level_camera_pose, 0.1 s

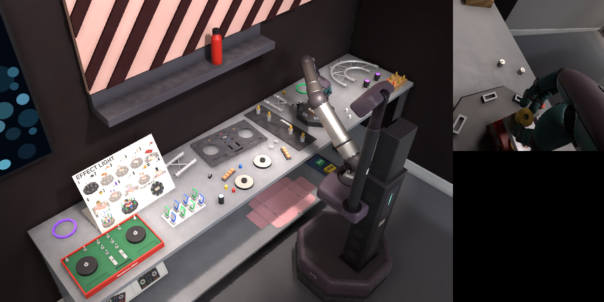R 548 1446 2106, 0 100 0, 97 0 -24, 24, tips 16 27 124, 24 67 125, 6 65 125, -10 43 56, -22 41 51. Base. Camera 1588, -1 67 75, 100 1 0
R637861776500600500597500476024t500500500i500500500m500500500r500500500l500500500 B500500500

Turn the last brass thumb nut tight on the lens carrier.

R637861776500600500595500532033t499495500i500504500m500505500r500499503l500499503
